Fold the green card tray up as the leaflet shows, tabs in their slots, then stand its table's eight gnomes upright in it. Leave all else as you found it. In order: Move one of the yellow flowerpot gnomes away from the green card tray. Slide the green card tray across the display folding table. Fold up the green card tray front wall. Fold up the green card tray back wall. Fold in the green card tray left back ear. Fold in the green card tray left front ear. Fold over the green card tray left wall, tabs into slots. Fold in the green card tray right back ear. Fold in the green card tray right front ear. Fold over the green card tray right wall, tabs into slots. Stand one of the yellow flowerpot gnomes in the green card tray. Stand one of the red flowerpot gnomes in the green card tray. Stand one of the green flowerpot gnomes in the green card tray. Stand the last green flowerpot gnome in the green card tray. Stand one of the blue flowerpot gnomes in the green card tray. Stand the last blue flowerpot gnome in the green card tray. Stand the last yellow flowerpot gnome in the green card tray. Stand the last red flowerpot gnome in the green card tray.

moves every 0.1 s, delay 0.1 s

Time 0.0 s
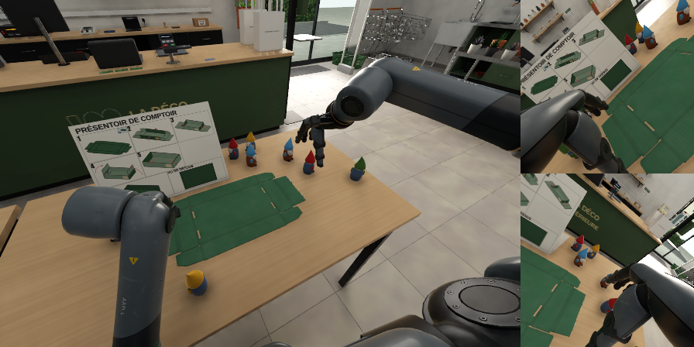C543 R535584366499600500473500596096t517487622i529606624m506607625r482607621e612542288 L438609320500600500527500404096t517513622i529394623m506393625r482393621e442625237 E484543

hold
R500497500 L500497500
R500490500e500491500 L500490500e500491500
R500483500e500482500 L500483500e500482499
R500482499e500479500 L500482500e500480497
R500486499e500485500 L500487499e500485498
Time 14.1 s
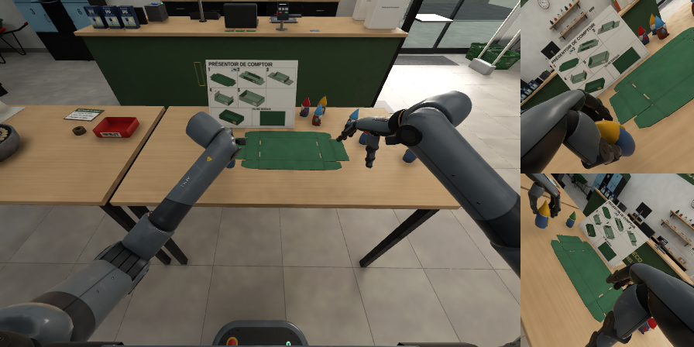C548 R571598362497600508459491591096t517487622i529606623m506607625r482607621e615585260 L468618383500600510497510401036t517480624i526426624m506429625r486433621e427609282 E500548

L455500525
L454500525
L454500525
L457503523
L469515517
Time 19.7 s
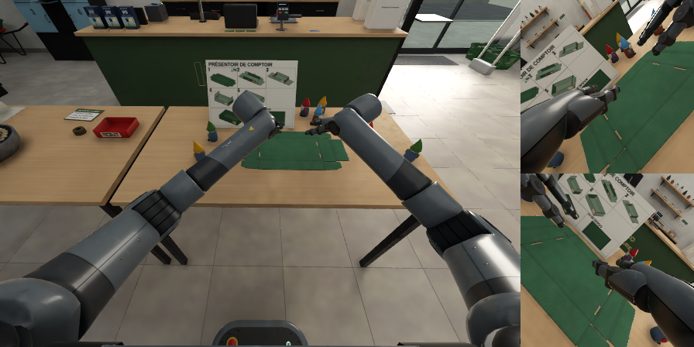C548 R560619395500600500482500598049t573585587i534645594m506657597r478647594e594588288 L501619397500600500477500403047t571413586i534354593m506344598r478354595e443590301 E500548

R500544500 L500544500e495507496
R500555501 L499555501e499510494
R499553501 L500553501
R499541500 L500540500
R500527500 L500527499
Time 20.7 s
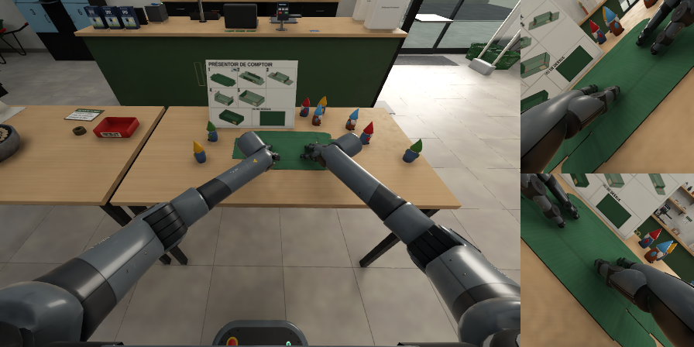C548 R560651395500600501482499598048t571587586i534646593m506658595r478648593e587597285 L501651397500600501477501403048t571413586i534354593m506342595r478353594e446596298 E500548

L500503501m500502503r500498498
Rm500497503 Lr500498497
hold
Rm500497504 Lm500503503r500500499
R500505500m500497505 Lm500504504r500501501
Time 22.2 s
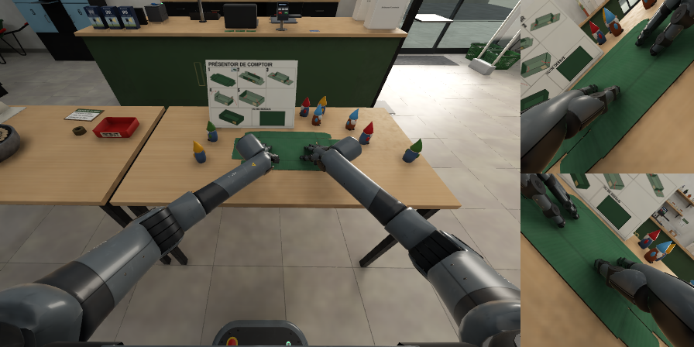C548 R559651393500600503483497598048t571587586i534646592m506658595r478648593e588599283 L500651395500600502476502403048t571413586i534354593m506342595r478353593e444597296 E500548

R488503471m500493509 L486503471
R486504467497499500500m500493508 L485503468m500507509
R485504466m500493508 L484504466
R485504465m500493508e510506479 L484504465
R485504465m500493508 L484504465
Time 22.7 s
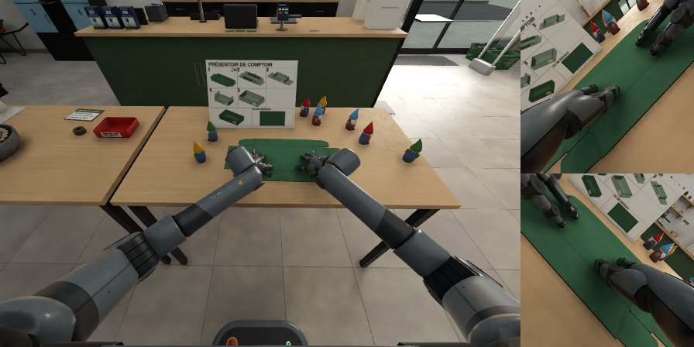C548 R552651378500600503482497598048t571587586i534646592m506656597r478648593e593604272 L494651379500600503476503403048t571413586i534354593m506343597r478353593e431606286 E500548

R485504465 L484503465e476508478
R485504465 L484503465
R485504465497499500500 L484504465
R485504465 L484504465497499501500
R485504465 L484504465
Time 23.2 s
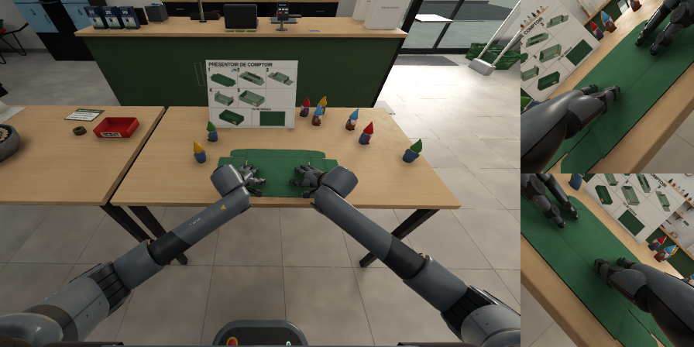C548 R544651360500600503482497598047t571587586i534646592m506656597r478648593e596608260 L486651361501600503476503403047t571413586i534354593m506343597r478353593e418612272 E500548

R485504465 L484504465
R485504465 L484503465m500507508
R486503465497499500500m500494508 L484503465
R486503466 L484503466
R487503469 L486503469m500506507e484496477
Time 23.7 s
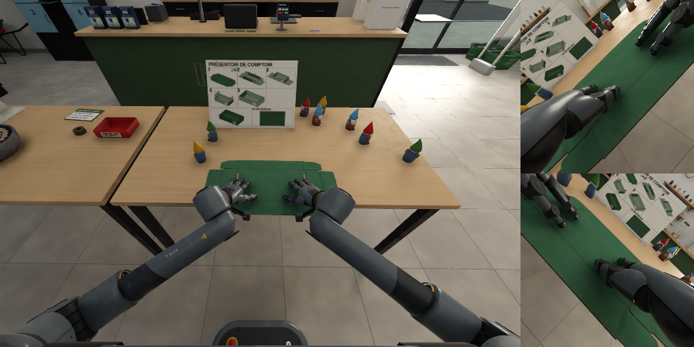C548 R536651342500600503481497598048t571587586i534646592m506656597r478648593e597611248 L478651343500600503477503403047t571413586i534354593m506344598r478353593e408614257 E500548

R489503474 L488504474e486496481
R492504481m500494507 L491504481e490497486
R494503487 L493503487e494498491
R497503493 L496503493497499501500e498499496
Le500499500
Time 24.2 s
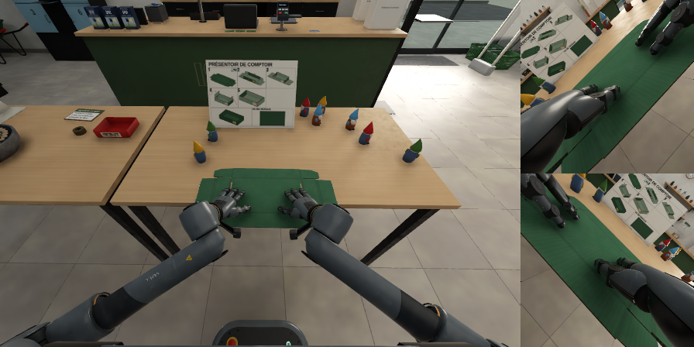C548 R532651332500600503481498598047t571587586i534646592m506656598r478648593e597612240 L474650332500600503477503403047t571413586i534354593m506344597r478353593e402612246 E500548

L498503499497499500500
L498503499
R500501499m500495507 L498501499
R500491499 L498489499
R498481497498500500500 L499474500498500501500m500506507
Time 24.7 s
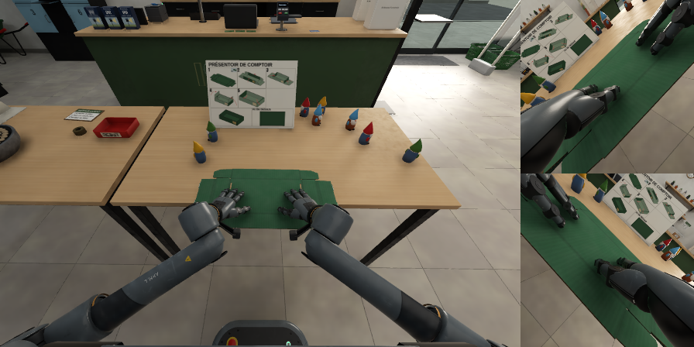C548 R532651331500600502481498598047t571587586i534646592m506656598r478648593e597612240 L473650332501600502477502403047t571413586i534354593m506344598r478353593e402612246 E500548

R488482486499501501500m500498503e500501501 L503460504498505501500m500502503
R478490473501501501500m500503496 L508455509499513500500m500496495
R472498465501501500500m500505494 L516466518499524500500m500495494
R470501462501501500500 L522482526499534501500
R469502462502501501500 L524492530500539500500m500498497
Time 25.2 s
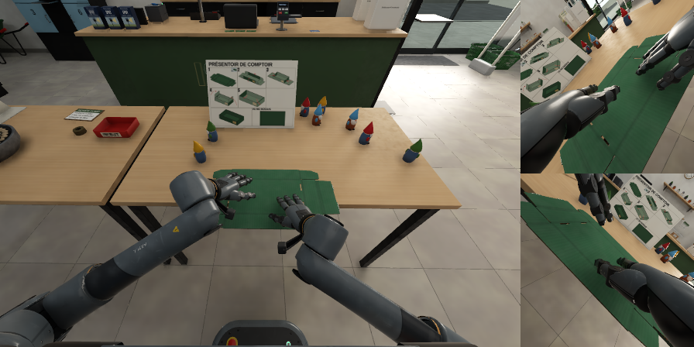C548 R522645319500600503482497598046t571587586i534646592m506654601r478648593e595613237 L478632337500600500453500412047t571413586i534354593m506345599r478353593e400608258 E500548

R469502462502502501500 L525494531500540499500
R468502461 L525494531500540499500m500499499
R469503462501501500500e484506485 L525494531500539499500
R472511466501501501500e488504486 L525495531500539499500
R477522471501501501500e491503486 L523496529500537499500
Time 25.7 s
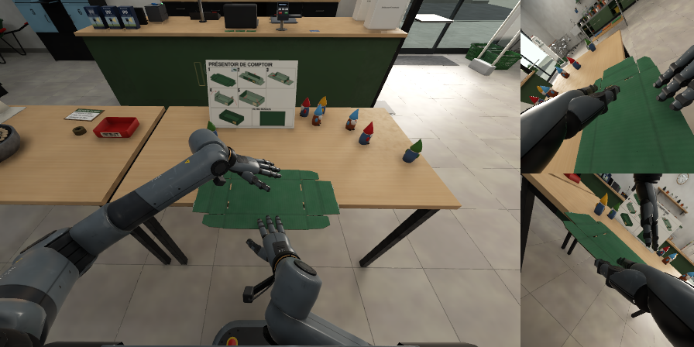C548 R505646299500600507485493599047t571587586i534646592m506656598r478648593e586618227 L492629353499600500406499467048t571413586i534354593m506343597r478353593e405595283 E500548

R486535482e497501491 L515496518500523499500
R495541493e502498496 L506498506
R499529499
hold
L500501500500500500500
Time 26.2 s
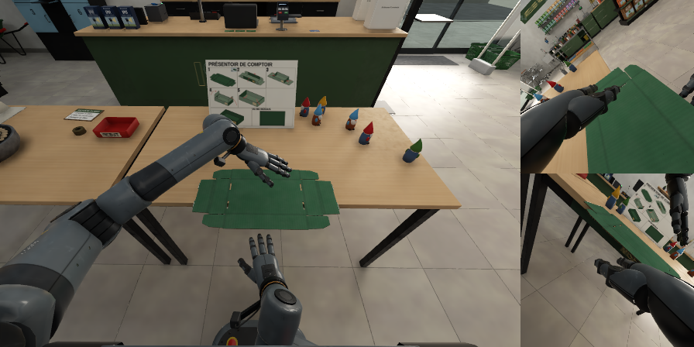C548 R500662292499600507486493599047t571587586i534646592m506656598r478648593e584618223 L497628359500600500400500494048t571413586i534354593m506343597r478353593e414589295 E500548

R500500500
hold
R500500500
Lt504510506i499505506m500502503
Lt502539524i498513514m500511512r501505507
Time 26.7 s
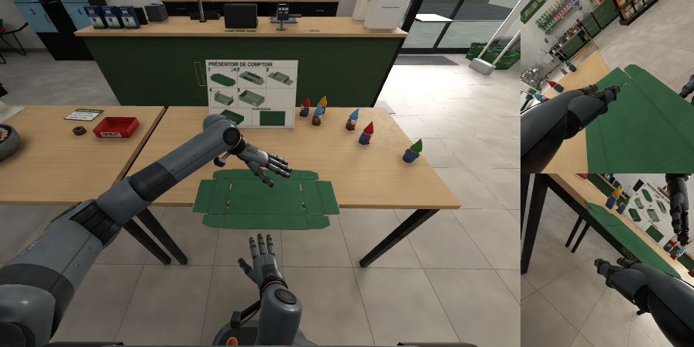C548 R500662292499600507485493599047t571587586i534646592m506656598r478648593e584618223 L497628359500600500400500494048t571413586i534354593m506343597r478353593e414589295 E500548

Lt480571537i497528525m500531523r502517517
Lt448585530i497529522m500536521r503526522
Lt446565514m500534514r503527519
Lt463536500i498515508m500521506r502518510
Lt486515496m500512503r501514506
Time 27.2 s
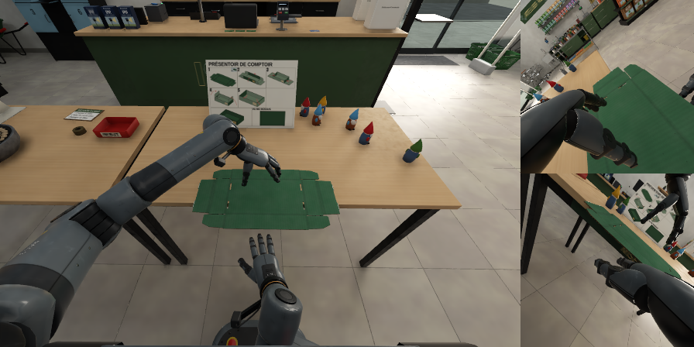C548 R500662292499600507485493599047t571587586i534646592m506656598r478648593e584618223 L497628359500600500400500494096t527504625i530387620m506385623r481381617e414589295 E500548

Lt494506498m500505501r501510503
R500500501 L500502500
R501499507 L501518499
R503499513500499500500 L502534497500499500500
R504499516 L502535497
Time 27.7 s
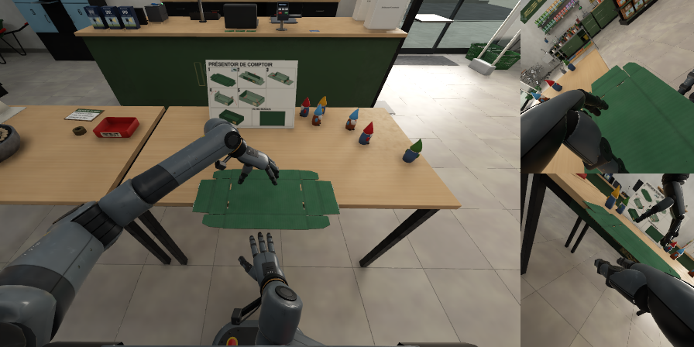C548 R500661294499600507485493599047t571587586i534646592m506656598r478648593e584618224 L497633359500600500400500494096t517513622i529393623m506393625r482393621e415590295 E500548

R504499515 L501526499
R502499509 L500519500
L500514499
L499511499
hold
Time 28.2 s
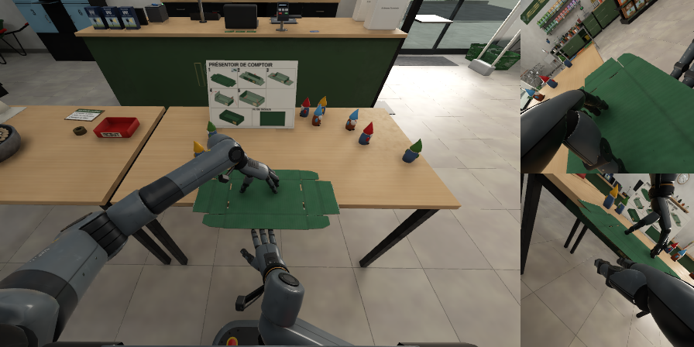C548 R502661300499600507485493599047t571587586i534646592m506656598r478648593e584619227 L498643359502600501400502493096t517513622i529393623m506393624r482393621e416595293 E500548

hold
hold
Lt500499500
R501500502
hold
R501501502 Lm500500502
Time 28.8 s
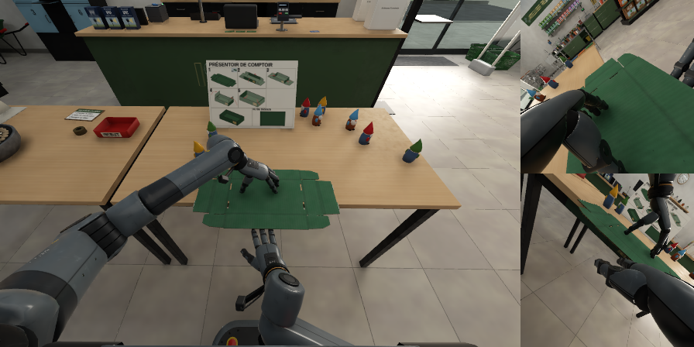C548 R502661300499600507485493599047t571587586i534646592m506656598r478648593e584619227 L498643359503600501400503493096t517514621i529393623m506393624r482393621e416595292 E500548

Lt500498501
hold
hold
R500496502 L499512500
R500491503 L499513500
R501483502
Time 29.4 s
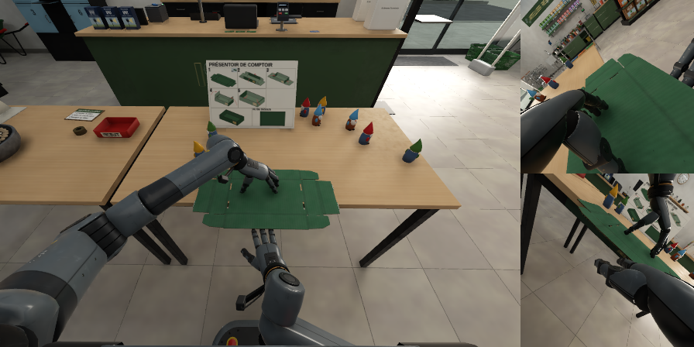C548 R502661300499600507485493599047t571587586i534646592m506656598r478648593e584619227 L498643359503600501400503493096t517513622i529393623m506393625r482393621e416595292 E500548

R501477500e501500503 Lt500498500m500499501
R501477501m500501498
R501481504r500503496
R500483508m500504494r500503495 Lt500497501
R500485510m500506492r499505493
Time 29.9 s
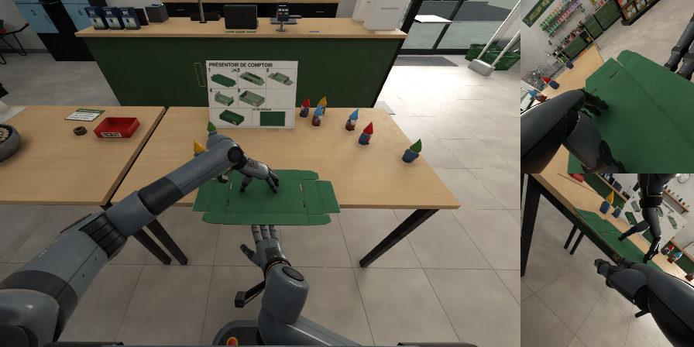C548 R502651300499600506485494599046t571587586i534646593m506653602r478644598e584619229 L498642360503600502400503493096t517514621i529393623m506393624r482393621e416595292 E500548

R500487512r499506492 Lt500496501
R500489514i500501499m500507490r499506491
R500491517m500506490r499506491 Lt501495501m500499502
R500493519m500507489r499506490 Lm500500502
R500495520m500507488 L500515497t502496501
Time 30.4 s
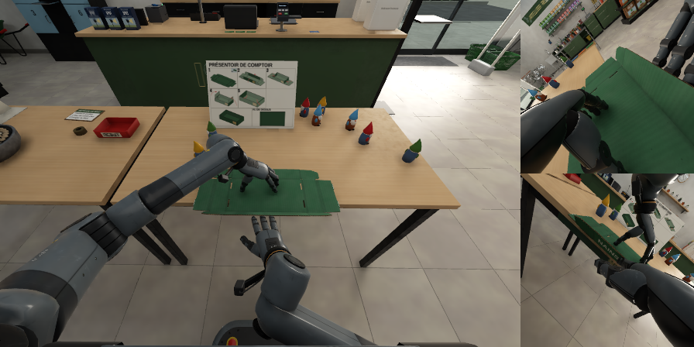C548 R502646304499600505485495599046t571587586i534646592m506653602r478646595e581620232 L498642360502600502400503492096t516512622i529393623m506391624r482393621e416595292 E500548

R500498520m500509485r499506491 Lt503496501m500503501
R500501521m500510484
R500503521m500510482 Lt504498500m500504501
R501507520m500511480r500498503
R501511517m500507485r500497506 Lm500505502
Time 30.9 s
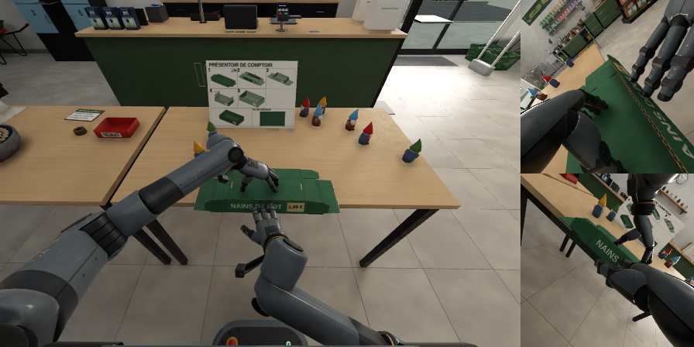C548 R502646312499600507485493599048t571587586i534646592m506656597r477652586e580621237 L497643361502600502400502492096t515510622i529393623m506390624r482393621e416595292 E500548

R501514513m500506488r500497506 Lt504497501m500506502
R501516509m500502498e502499506 Lt504497501
R501515506m500500502r500498503 Lt504497501m500507502
R501515505m500498506r500497504
Rm500496508r500497505 Lt504497501
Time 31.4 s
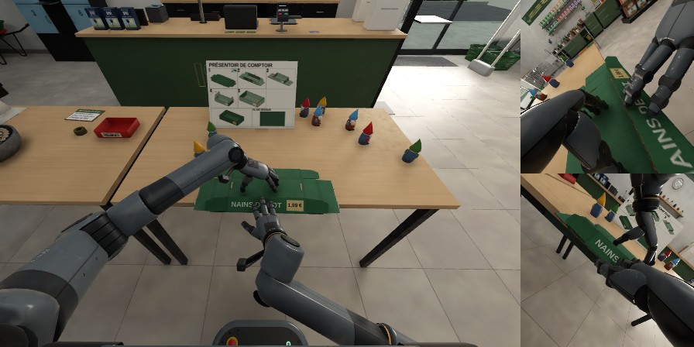C548 R502650318499599511485489598051t571587586i534646592m506664582r477650589e580621240 L498643361502600502400502492096t517511621i529393623m506391624r482393621e416595293 E500548

R501510503m500495510 Lm500507502
R502500501m500494511r500496505 Lm500508503
R502489498m500493512r501495507
R502482493m500494511r501495506 Lm500508503
R503478488m500493511r500499501
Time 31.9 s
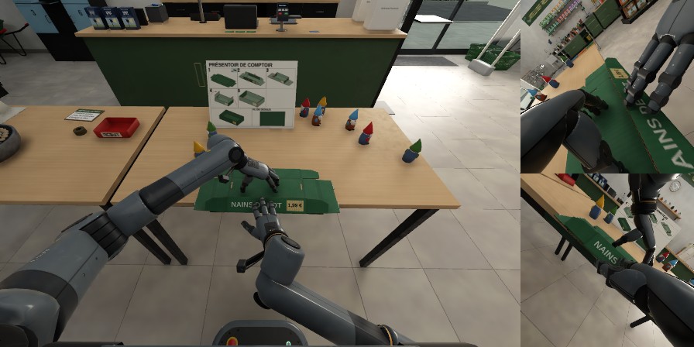C548 R502648317499599511485489598050t571587586i534646592m506662589r478647594e580621239 L498643360503600502400503493096t518511622i529393623m506392624r482393621e416595292 E500548

R512474490m500494509r500502498 Lm500508502
R523472496m500496505 Lm500509502
R535475503r500502498
R542479508m500502497e526488495 Lt502496501
R542486509m500503496e527486490 Lm500509502
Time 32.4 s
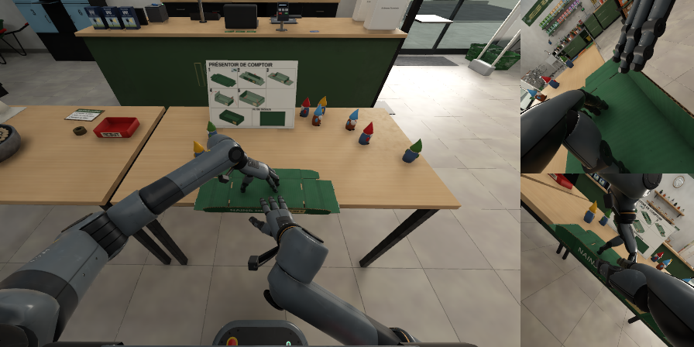C548 R511634313498600508485492598046t571587586i534646592m506653602r478648593e584619236 L498643360503600502400503493096t518511622i529393623m506392624r482393621e417595292 E500548

R539493509m500503496e496500468 Lt501496501
R529498507500500499500e472510460 Lm500509502
R514500504e477508476
hold
Lt501496501
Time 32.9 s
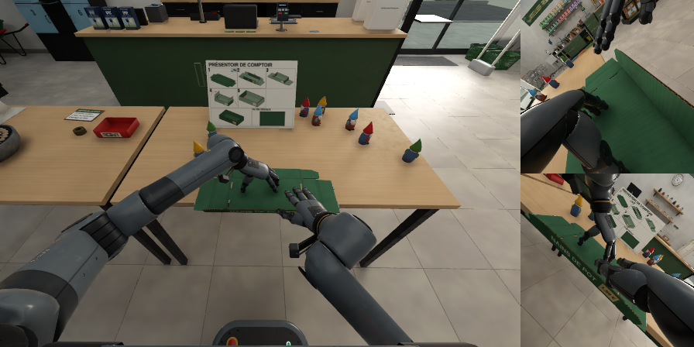C548 R528629316498600507484493598048t571587586i534646592m506656597r478648593e583619224 L498643360503600502400503492096t518511622i529393623m506392624r482393621e417595292 E500548

Lt500496501
Lm500509503
hold
R499501502
R499501502 Lm500510502
Lt500496501
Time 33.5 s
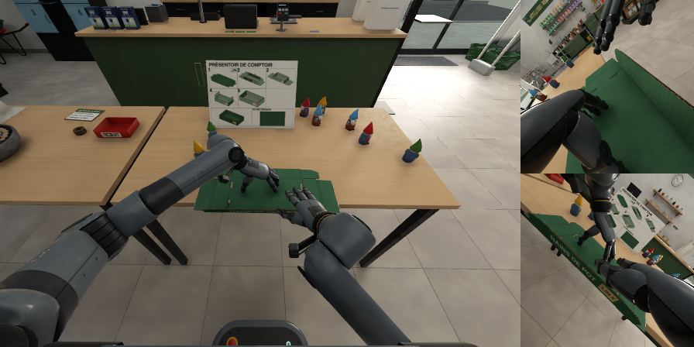C548 R528630316499600507484493598048t571587586i534646592m506656597r478648593e583619224 L498643360503600502400503492096t518511622i529393623m506392625r482393621e416595292 E500548

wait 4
R500501501 Lt499496500
hold
Rt498503497i500499501m500500501 Lt499496501
Rt496507495i500498503m500499502r500499501
Rt491512491i500497503m500497504r500498503
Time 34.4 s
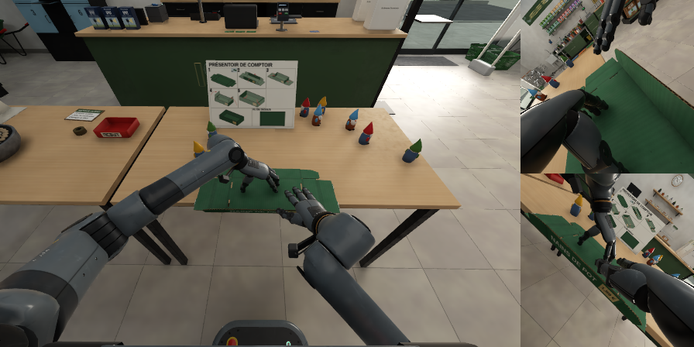C548 R527630316499600507484493598046t570589584i534645593m506657597r478648593e583619224 L498643360503600502400503492096t518511621i529393623m506392624r482393621e416595292 E500548

Rt489512491m500499501r500497503 Lm500511503
Rt493508494
Rt495504498m500499501
Rt497502499i500498502m500498502
Rt499500500i498486511m500493507r500498503
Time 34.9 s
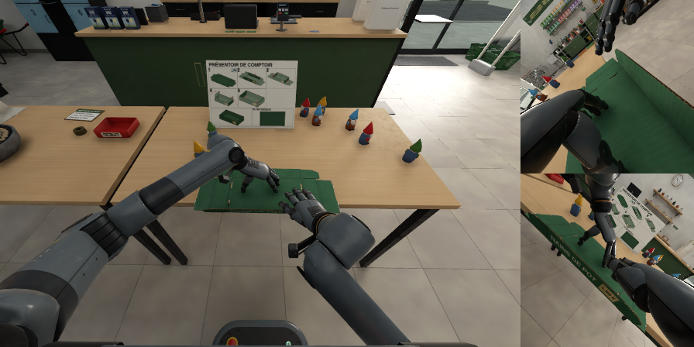C548 R527630316499600507484493598030t561602575i533643596m506654600r478644596e583619224 L498643360503600502400503492096t517511622i529393623m506393625r482393621e416595292 E500548

Rt503497502i496464516m500471517r502484513
Rt506495503i495451508m500447515r504460517
Rt507494504i496456499m500446504r505447510 Lt499497500
Rt505495503m500464496r504453495
Rm500484496r502473492 Lm500511502
